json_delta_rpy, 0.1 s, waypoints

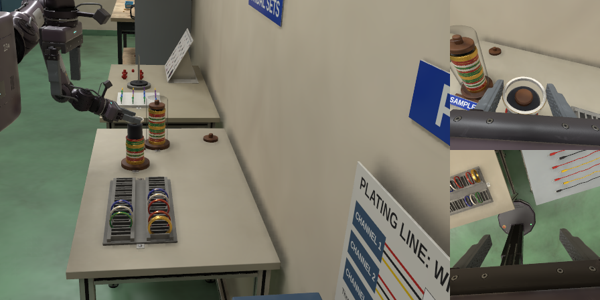R 348 -141 548, 0 0 -100, 0 -100 0, 110. L 313 647 191, 81 41 -41, 45 -89 0, 68. Base. Camera 736 -1193 858, -4 92 -39, 100 6 5

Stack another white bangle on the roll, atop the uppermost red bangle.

{"right": {"position": {"x": 0.2, "y": 0.4, "z": 0.0}}, "left": {"position": {"x": 0.3, "y": 0.5, "z": -18.4}, "rotation": {"roll": -0.5, "pitch": -0.1, "yaw": 0.3}, "grip": 0.55}, "base": {"forward": 0.2, "left": -0.3, "turn_left": 0.0}}
